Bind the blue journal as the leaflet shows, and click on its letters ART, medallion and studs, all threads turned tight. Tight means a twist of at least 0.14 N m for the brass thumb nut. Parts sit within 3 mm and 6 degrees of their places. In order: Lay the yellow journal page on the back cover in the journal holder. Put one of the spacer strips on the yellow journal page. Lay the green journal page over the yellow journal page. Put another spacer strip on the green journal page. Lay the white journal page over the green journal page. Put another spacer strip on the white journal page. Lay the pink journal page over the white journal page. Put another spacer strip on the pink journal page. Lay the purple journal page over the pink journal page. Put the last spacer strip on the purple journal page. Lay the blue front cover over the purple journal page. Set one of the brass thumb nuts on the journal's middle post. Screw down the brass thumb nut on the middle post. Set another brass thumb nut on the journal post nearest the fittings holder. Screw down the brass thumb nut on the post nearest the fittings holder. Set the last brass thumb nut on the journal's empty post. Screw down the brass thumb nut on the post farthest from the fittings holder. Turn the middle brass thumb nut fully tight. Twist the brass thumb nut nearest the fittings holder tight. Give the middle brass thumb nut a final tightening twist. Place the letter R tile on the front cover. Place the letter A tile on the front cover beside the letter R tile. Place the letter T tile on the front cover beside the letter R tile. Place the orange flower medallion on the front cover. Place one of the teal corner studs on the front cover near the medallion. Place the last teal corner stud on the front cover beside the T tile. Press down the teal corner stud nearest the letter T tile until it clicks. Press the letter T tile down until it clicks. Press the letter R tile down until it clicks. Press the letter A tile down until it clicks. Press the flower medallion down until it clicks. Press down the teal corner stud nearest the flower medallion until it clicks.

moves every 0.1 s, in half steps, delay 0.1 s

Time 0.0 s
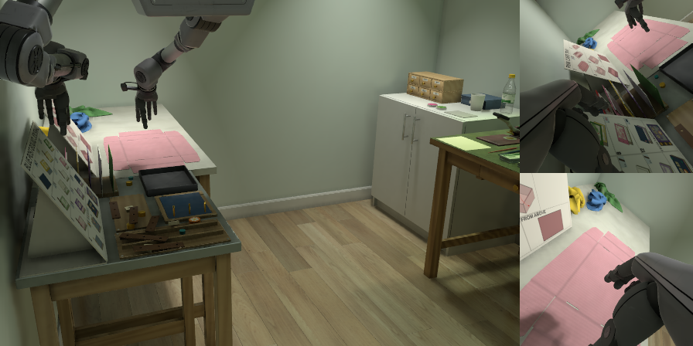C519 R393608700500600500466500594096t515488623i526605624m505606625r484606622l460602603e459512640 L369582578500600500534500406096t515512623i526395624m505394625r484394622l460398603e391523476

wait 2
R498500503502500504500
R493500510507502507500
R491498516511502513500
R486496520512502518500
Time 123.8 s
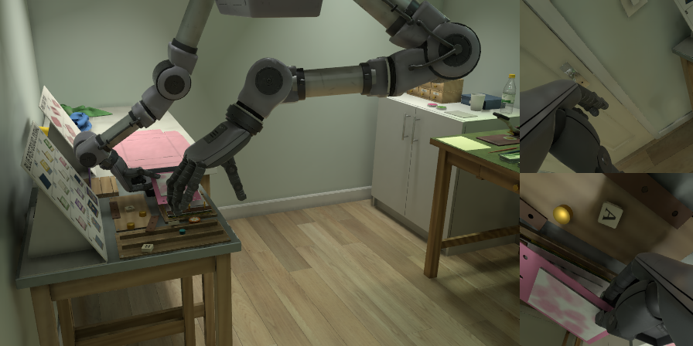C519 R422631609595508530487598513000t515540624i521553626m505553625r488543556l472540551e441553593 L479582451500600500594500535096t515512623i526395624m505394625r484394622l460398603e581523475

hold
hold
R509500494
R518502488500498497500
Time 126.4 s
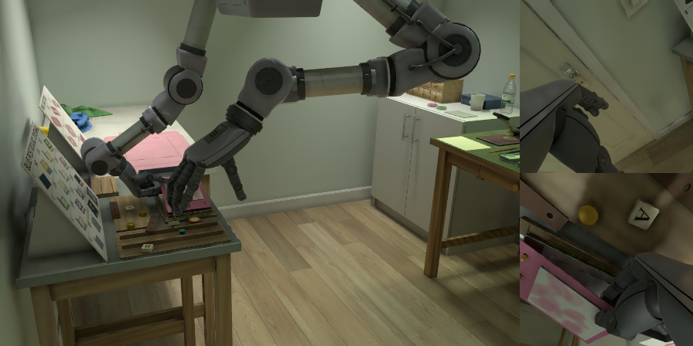C519 R429633604594508534484596522000t515539624i521553626m505553625r488543556l472540551e451556589 L479582451500600500594500535096t515512623i526395624m505394625r484394622l460398603e581523475

R498508499484492523500
R498508499477490525500i500501500
R497506500477490525500t500500499i500501500m500501500
R496506502475492524500t500498500i500503500m500503500
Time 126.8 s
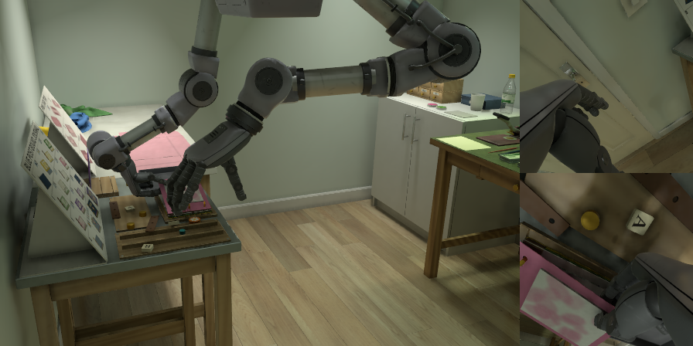C519 R428635604588528538466594509003t515537624i521555626m505555625r488543556l472540551e464559594 L479582451500600500594500535096t515512623i526395624m505394625r484394622l460398603e581523474

R493506503474494523500t500494500i501507499m500506499r500499503l500499502
R492504501472496522500i501506499r500498506l500499504
R492502501471498521500t500498500i500503500m500503500r500497507l500499505
R488502499474498519500r500499505l500499505
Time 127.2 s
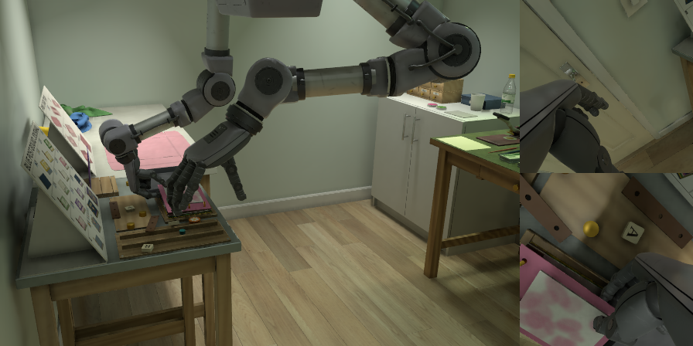C519 R427637604580550533451586489014t515532624i522562625m505561625r488541560l473539553e473559603 L479582451500600500594500535096t515512623i526395624m505394625r484394622l460398603e581523474

R482498497480498518500r500500504l500499504
R477484491487500515500l500499503
R476468493495500511500r500500502l500499502
R485462494
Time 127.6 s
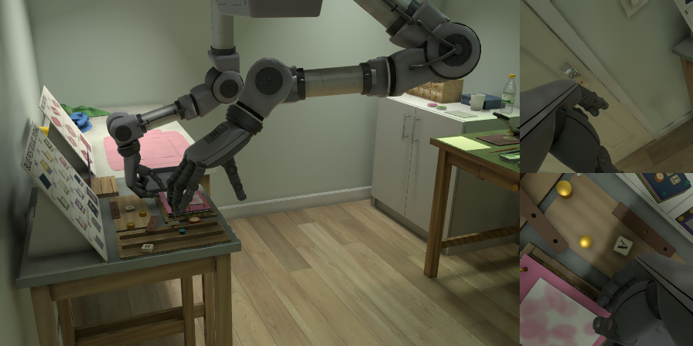C519 R422635602573563527441578478013t515533624i522561626m505561625r489540565l473538558e476558608 L479582451500600500594500535096t515512623i526395624m505394625r484394622l460398603e581523474

R495466497
R500480500
hold
hold
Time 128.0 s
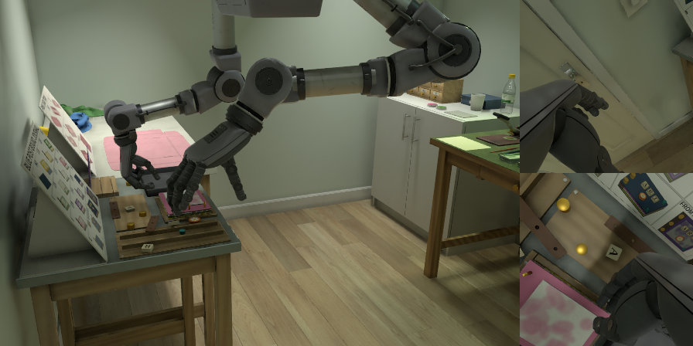C519 R421629602572564527440577478013t515533624i522561626m505561625r489540566l473537559e476558609 L479582451500600500594500535096t515512623i526395624m505394625r484394622l460398603e581523475

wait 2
Rt500495501i501506501m500497498
Rt500482503i502520503m500486486
Rt500467501i503534501m500482468
Rt500463498i503535498m500489459
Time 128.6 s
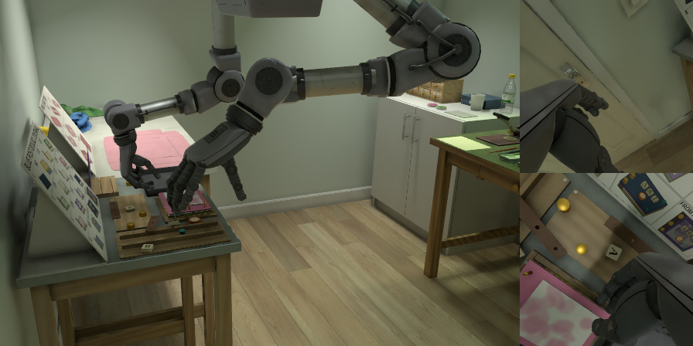C519 R421629602572564527440577478027t515522626i523575628m505551615r489540566l473537559e476558609 L479582451500600500594500535096t515512623i526395624m505394625r484394622l460398603e581523475

Rt500472496i502523496m500498468
Rm500501483
Rm500500493
hold
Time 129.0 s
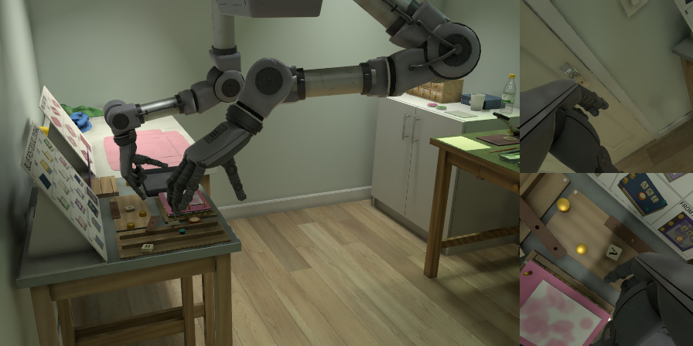C519 R421629602572564527440577478071t515488623i526605625m505544576r489540566l473537559e476558609 L479582451500600500594500535096t515512623i526395624m505394625r484394622l460398603e581523475

R501500498498498499500t500507502i500498501
R505502496495486497500t500510501i499495501
R509504491489470495500t500513501i499492501
R512504486483456490500t500511498i499491500
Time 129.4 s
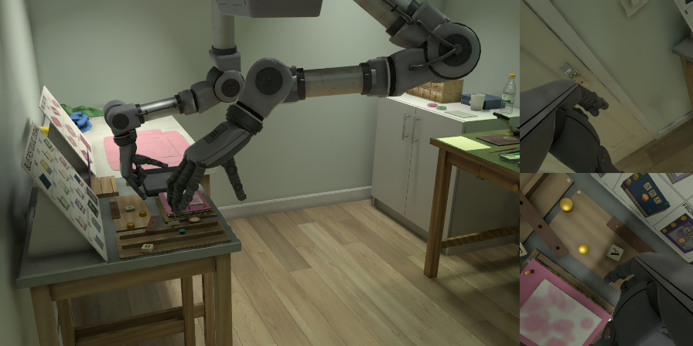C519 R421629601571563531443577471061t515496624i525601626m505544574r489540566l473537559e476558608 L479582451500600500594500535096t515512623i526395624m505394625r484394622l460398603e581523475

R514504483480446486500t500511493i499490500
R514504483478442487500t500510489i499490496
R513506482476442488500t500510486i499490491
R511506481474442489500t500510490i499490487
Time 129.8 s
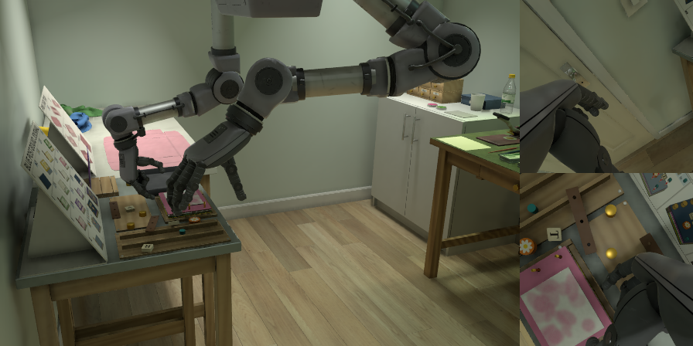C519 R424630599560564548469574441039t515511616i524587623m505544574r489540566l473537559e476559603 L479582451500600500594500535096t515512623i526395624m505394625r484394622l460398603e581523475

R509506480474442489500t500510495i499491488
R508506479473442490500t500503499i499491493
R507506476471444492500t501503500i500497497
R506506477471444492500i500497499
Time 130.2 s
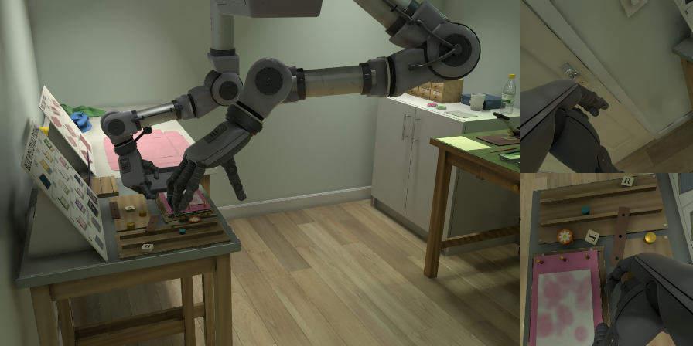C519 R426632594540572557509559420024t515520608i523574610m505544574r489540566l473537559e475559598 L479582451500600500594500535096t515512623i526395624m505394625r484394622l460398603e581523475

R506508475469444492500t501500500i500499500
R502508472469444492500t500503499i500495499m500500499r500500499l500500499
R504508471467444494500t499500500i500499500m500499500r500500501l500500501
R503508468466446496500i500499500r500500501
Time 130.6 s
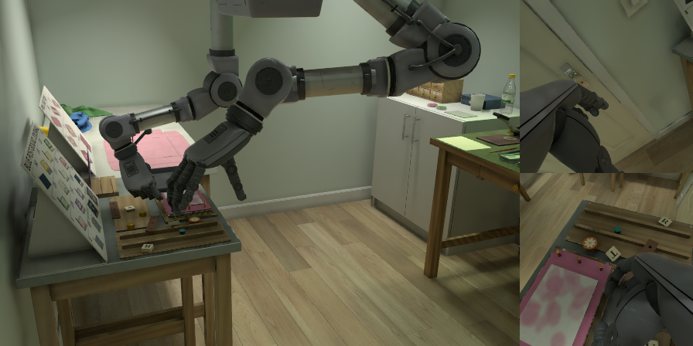C519 R426634588522582553543541419020t516522608i523571609m505544574r489540566l473537559e475559594 L479582451500600500594500535096t515512623i526395624m505394625r484394622l460398603e581523475

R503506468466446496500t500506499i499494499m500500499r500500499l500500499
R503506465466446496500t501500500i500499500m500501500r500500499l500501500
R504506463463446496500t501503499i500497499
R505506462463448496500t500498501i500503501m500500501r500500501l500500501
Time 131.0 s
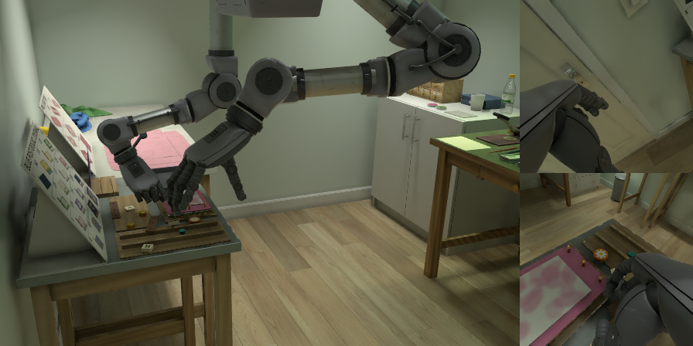C519 R426636580506593536574520436017t516524608i523568609m505544574r489540565l473538559e474559589 L479582451500600500594500535096t515512623i526395624m505394625r484394622l460398603e581523475

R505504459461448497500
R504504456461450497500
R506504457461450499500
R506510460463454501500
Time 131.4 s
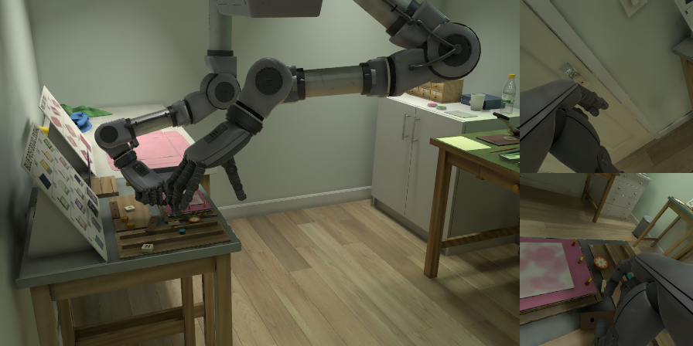C519 R427637569499600504596502471019t516523609i523570610m505544574r489540566l473538560e474559584 L479582451500600500594500535096t515512623i526395624m505394625r484394622l460398603e581523475

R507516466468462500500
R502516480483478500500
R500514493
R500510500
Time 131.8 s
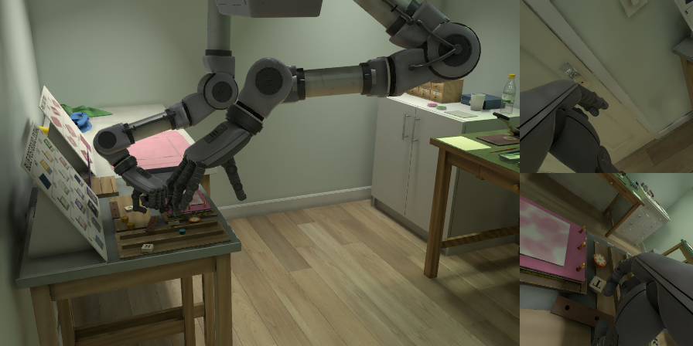C519 R428641563500599490599499488019t516523609i523570610m505544574r489540566l473538560e472559582 L479582451500600500594500535096t515512623i526395624m505394625r484394622l460398603e581523475

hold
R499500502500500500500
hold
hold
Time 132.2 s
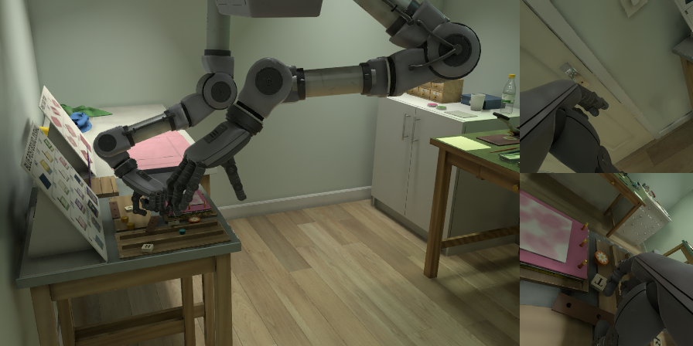C519 R428641563500599490599499488019t516523609i523570610m505544574r489540566l473538560e472559582 L479582451500600500594500535096t515512623i526395624m505394625r484394622l460398603e581523475

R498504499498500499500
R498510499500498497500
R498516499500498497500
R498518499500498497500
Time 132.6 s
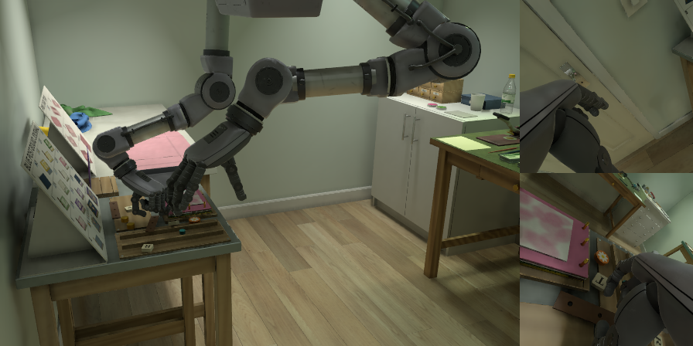C519 R427643563501599489599497489019t516523609i523570610m505544574r489540566l473538560e470559582 L479582451500600500594500535096t515512623i526395624m505394625r484394622l460398603e581523475

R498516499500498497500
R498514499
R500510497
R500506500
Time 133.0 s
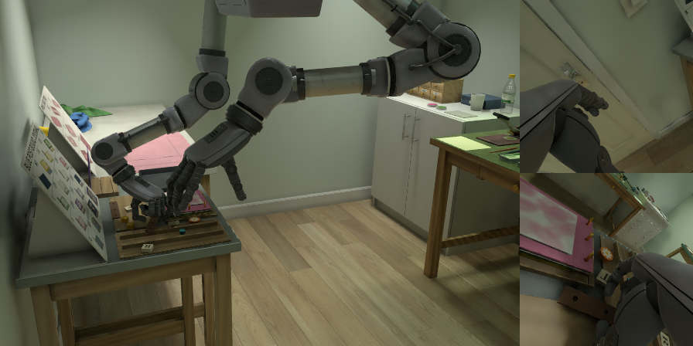C519 R427646563503599489599496490019t516523609i523570610m505544574r489540566l473538560e467558581 L479582451500600500594500535096t515512623i526395624m505394625r484394622l460398603e581523475

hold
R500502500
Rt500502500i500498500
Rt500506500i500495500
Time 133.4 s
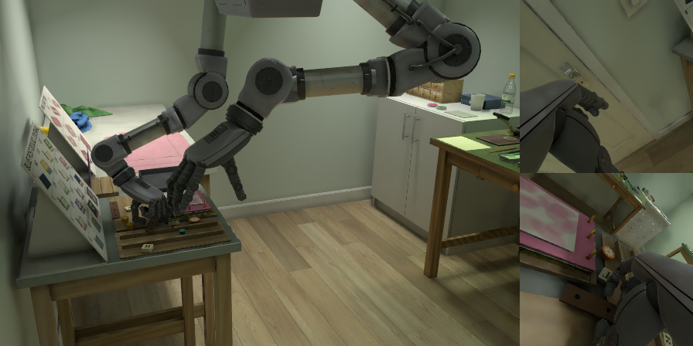C519 R427647563503599489599496490017t516524609i523569610m505544574r489540566l473538560e466558581 L479582451500600500594500535096t515512623i526395624m505394625r484394622l460398603e581523475

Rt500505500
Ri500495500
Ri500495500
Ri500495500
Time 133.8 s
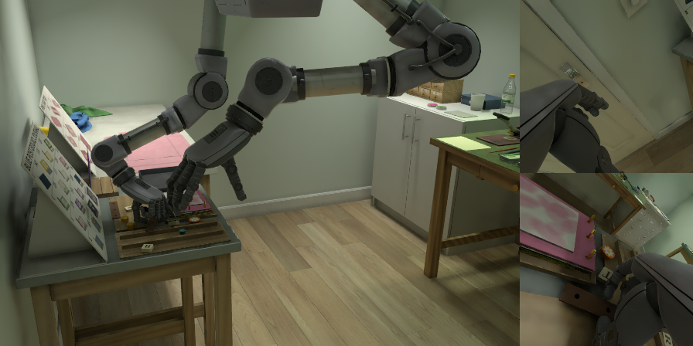C519 R427647563503599489599496490010t516529609i522563610m505544574r489540566l473538560e466558581 L479582451500600500594500535096t515512623i526395624m505394625r484394622l460398603e581523475

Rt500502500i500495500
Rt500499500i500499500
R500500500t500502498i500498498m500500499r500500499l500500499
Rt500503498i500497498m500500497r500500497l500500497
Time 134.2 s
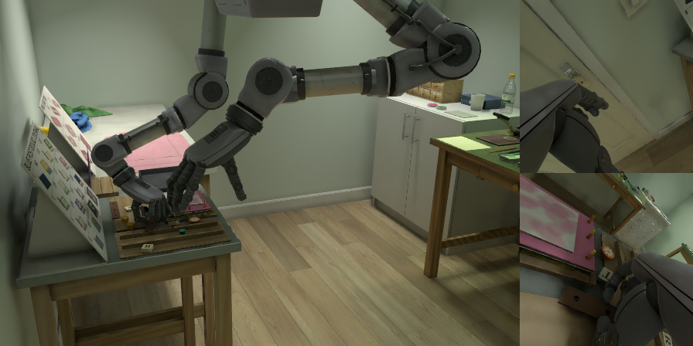C519 R427647563503599489599496490009t516528609i522561609m505544574r489540566l473538560e466558581 L479582451500600500594500535096t515512623i526395624m505394625r484394622l460398603e581523475

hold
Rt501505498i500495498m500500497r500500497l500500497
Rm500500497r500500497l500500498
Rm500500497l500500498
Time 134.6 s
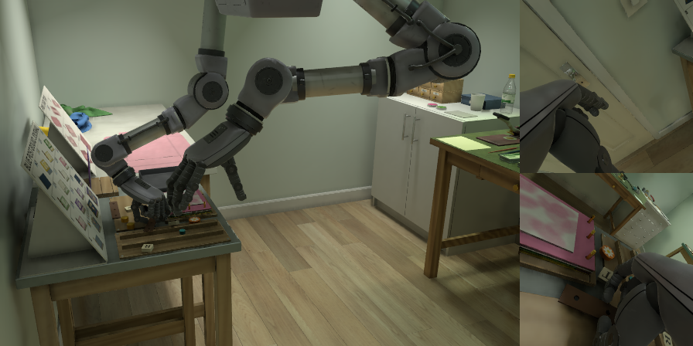C519 R427647563503599489599496490009t516529608i522561609m505544570r489540562l473538556e466558581 L479582451500600500594500535096t515512623i526395624m505394625r484394622l460398603e581523475

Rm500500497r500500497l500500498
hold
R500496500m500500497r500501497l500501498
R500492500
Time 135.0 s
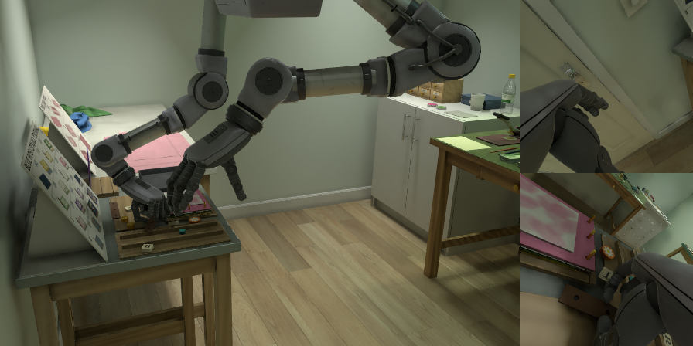C519 R427646563503599489599496490009t516529608i522561609m505544567r488541559l473538554e467558581 L479582451500600500594500535096t515512623i526395624m505394625r484394622l460398603e581523475

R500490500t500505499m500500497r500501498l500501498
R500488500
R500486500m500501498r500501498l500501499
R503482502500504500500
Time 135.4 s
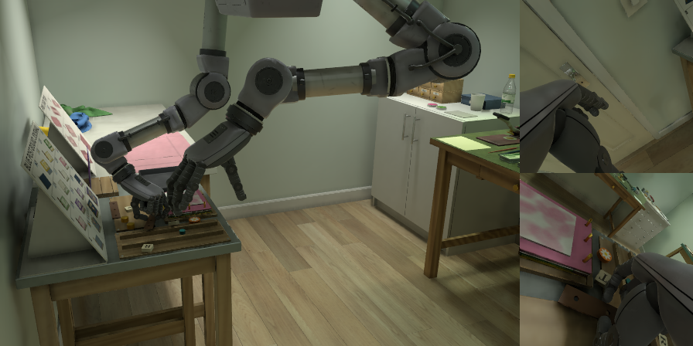C519 R427643563503599489599496490009t515529609i522561609m505545563r488542556l472539552e468558581 L479582451500600500594500535096t515512623i526395624m505394625r484394622l460398603e581523475

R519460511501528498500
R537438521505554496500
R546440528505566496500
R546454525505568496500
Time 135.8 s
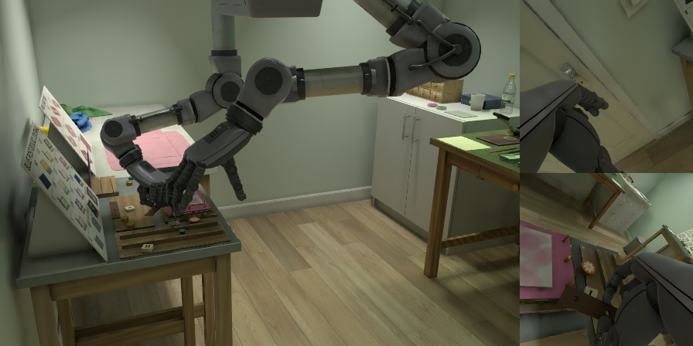C519 R435632567500600492588496452009t515529609i522561609m505545563r488542556l472540552e482559592 L479582451500600500594500535096t515512623i526395624m505394625r484394622l460398603e581523474

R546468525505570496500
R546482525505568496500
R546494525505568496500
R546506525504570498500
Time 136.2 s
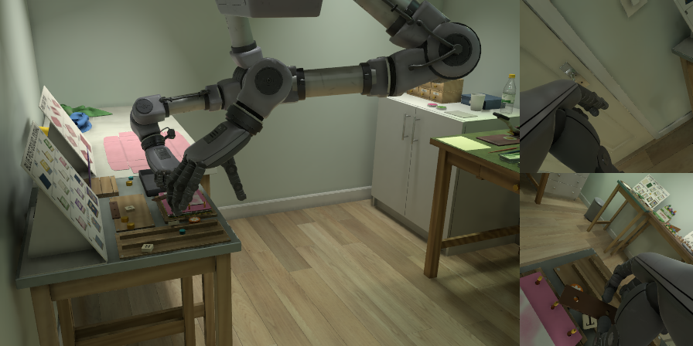C519 R443628572500600496559497419009t515529609i522561609m505545563r488542556l472540552e499554609 L479582451500600500594500535096t515512623i526395624m505394625r484394622l460398603e581523474

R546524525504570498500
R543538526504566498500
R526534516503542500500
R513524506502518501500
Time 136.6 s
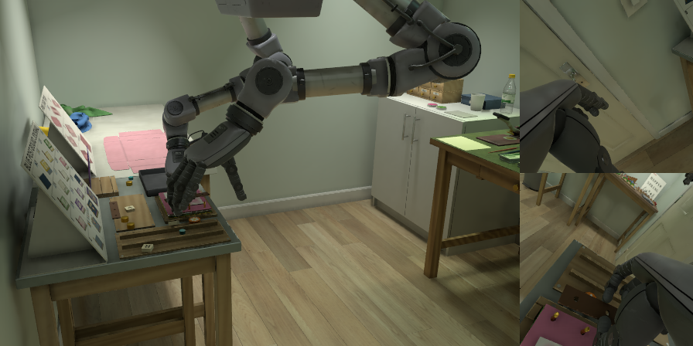C519 R452635577501600499517499401009t515529609i522561609m505545563r488542556l472540552e511546617 L479582451500600500594500535096t515512623i526395624m505394625r484394622l460398603e581523474

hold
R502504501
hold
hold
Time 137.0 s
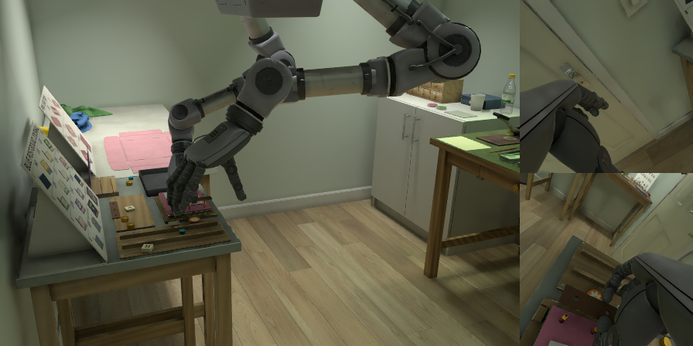C519 R452636577500600499516499401009t515529609i522561609m505545563r488542556l472540552e511546617 L479582451500600500594500535096t515512623i526395624m505394625r484394622l460398603e581523474

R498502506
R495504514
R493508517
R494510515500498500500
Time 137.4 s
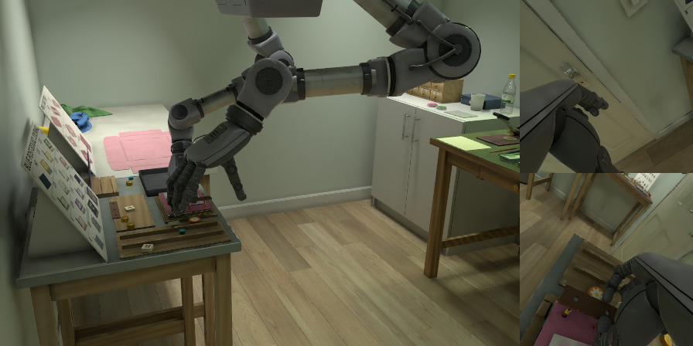C519 R451637580500600500516500401009t515529609i522561609m505545563r488542556l472540552e510546619 L479582451500600500594500535096t515512623i526395624m505394625r484394622l460398603e581523475

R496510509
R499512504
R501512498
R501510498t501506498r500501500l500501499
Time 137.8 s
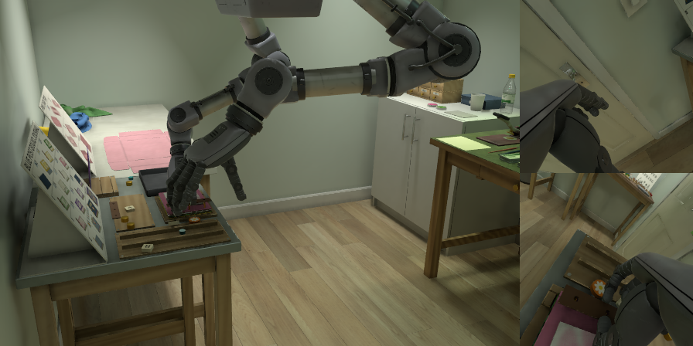C519 R451640581500600499517499401009t515529609i522561609m505545563r488542556l472540552e508547620 L479582451500600500594500535096t515512623i526395624m505394625r484394622l460398603e581523475

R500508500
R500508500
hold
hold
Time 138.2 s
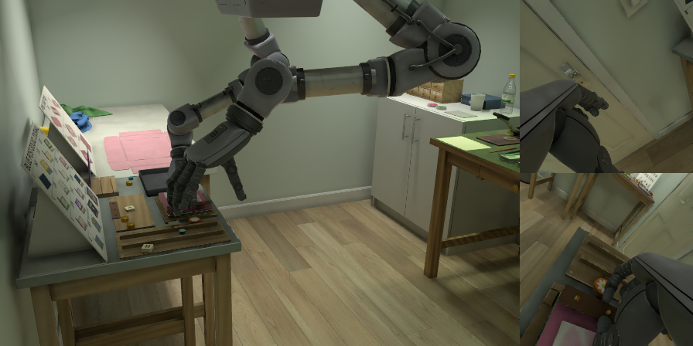C519 R451641581500600499517499401009t515529609i522561609m505545563r488543555l472540551e508547619 L479582451500600500594500535096t515512623i526395624m505394625r484394622l460398603e581523475

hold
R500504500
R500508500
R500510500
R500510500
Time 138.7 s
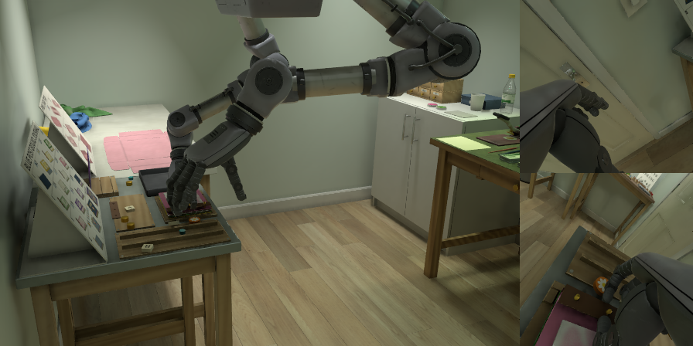C519 R451643581500600499517499401009t515529609i522561609m505545563r488543555l472540551e507548619 L479582451500600500594500535096t515512623i526395624m505394625r484394622l460398603e581523475

R500508500
Rt501504498i500496498
R500502500t500501500i500499500
Rt500499500i500501500
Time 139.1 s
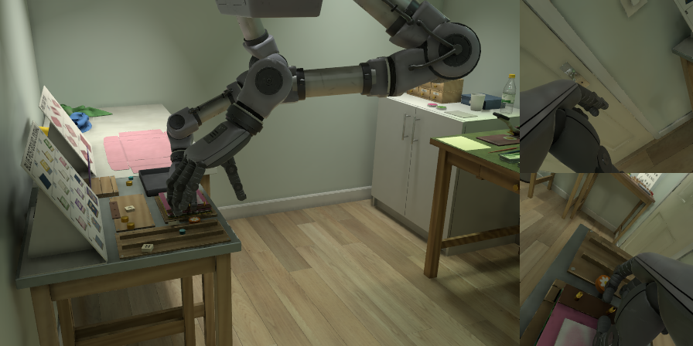C519 R451644581500600499517499401009t516529609i522561609m505545563r488543555l472540551e507548618 L479582451500600500594500535096t515512623i526395624m505394625r484394622l460398603e581523475

hold
Rt500498500i500502500
Rt500497500i501505500m500499504r500498504l500498503
Rm500500506r500499505l500499504
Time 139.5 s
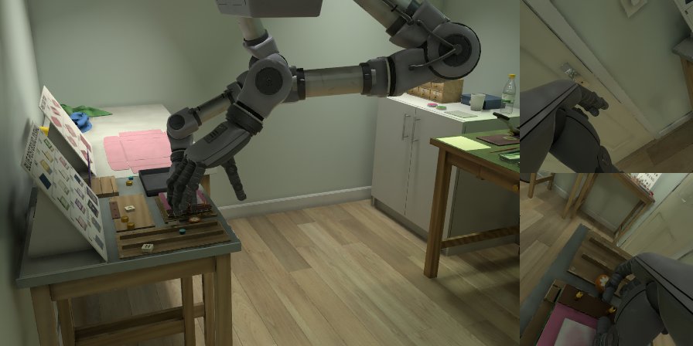C519 R451644581500600499517499401013t516527608i522564609m505544565r488542558l472539552e507548618 L479582451500600500594500535096t515512623i526395624m505394625r484394622l460398603e581523475

Rt500498500m500499506r500499505l500499504
Rr500499503l500499503
R502492501
R502484501t500499500
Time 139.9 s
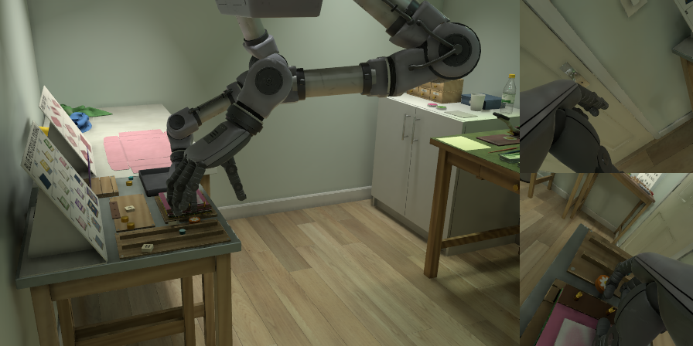C519 R451642581500600500517500401015t515525608i523566609m505544570r489541562l473538556e507548619 L479582451500600500594500535096t515512623i526395624m505394625r484394622l460398603e581523475

R499476502t500501500m500500502r500500502l500500501
R492468501500502500500t500501500m500500503r500499503l500500502
R459452505496514495500m500500503r500499503l500500503
R421438510493528490500m500500502
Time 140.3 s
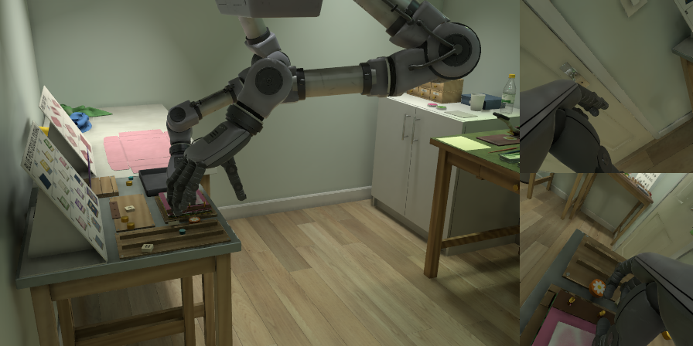C519 R448636581502600499513498401014t516526608i523566609m505543573r489540564l473538558e507546623 L479581451500600500594500535096t515512623i526395624m505394625r484394622l460398603e581523474

R396442515492536487500r500500501
R396456515490538486500m500500501r500500501
R420474512493530490500l500499500
R453490508495518494500
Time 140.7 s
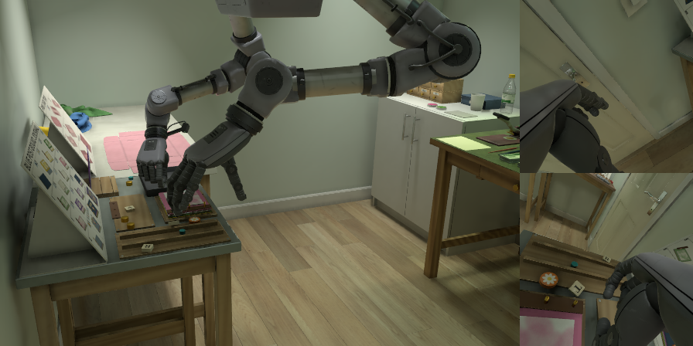C519 R427626584509599492487493401014t516526608i523566609m505543574r489540566l473538559e492546635 L479582452500600500594500535096t515512623i526395624m505394625r484394622l460398603e581523474

R482500502497508498500
hold
R500500500
hold
hold
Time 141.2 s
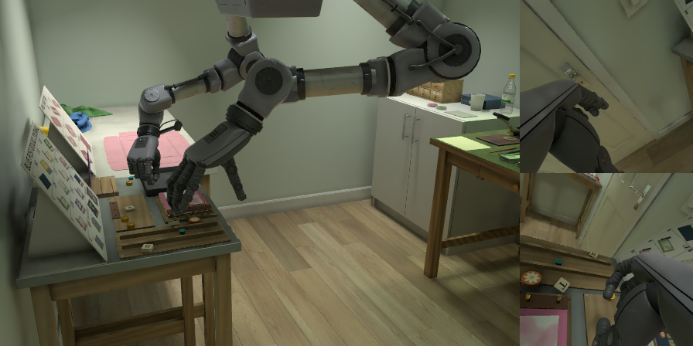C519 R425625584510599490484492402014t516526608i523566609m505543574r489540566l473537559e490546636 L479582451500600500594500535096t515512623i526395624m505394625r484394622l460398603e581523475

hold
Rt500499501i500502502m500500501
Rt500494508i501509511m500501512
Rt499480515i502524516m500511532
Rt500470514i503531512m500540546
Rt500470506i502526503m500559536
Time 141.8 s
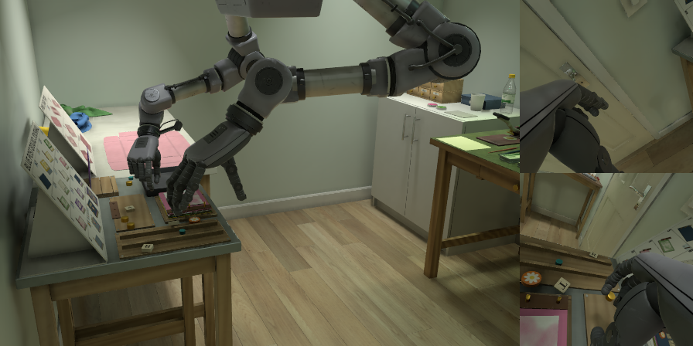C519 R425625584510599490484492402052t515507624i525592626m505556609r489540566l473537559e490546636 L479582451500600500594500535096t515512623i526395624m505394625r484394622l460398603e581523475

Ri501512499m500549516
Rt500492498i501505499m500527502
hold
hold
